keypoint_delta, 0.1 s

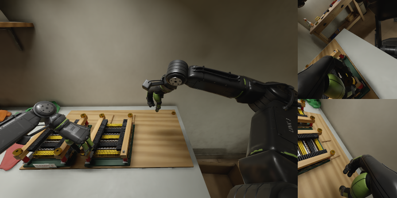R 26 324 437, 0 100 0, -50 1 87, 30, tips 15 24 124, 24 69 125, 6 69 125, -10 40 66, -21 39 59. L -287 463 302, 0 100 1, -99 0 15, 20, tips 19 -28 124, 24 -63 125, 6 -63 125, -10 -43 56, -22 -42 51. Base. Camera 586, 0 54 84, 100 0 0

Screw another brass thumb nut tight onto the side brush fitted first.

R501501501501500497497500504t501500500i500500500m500500500r500500500l500500500 L502499503518500507477500491t490479493i499508498m500509497r500500500l500500500 B500500500
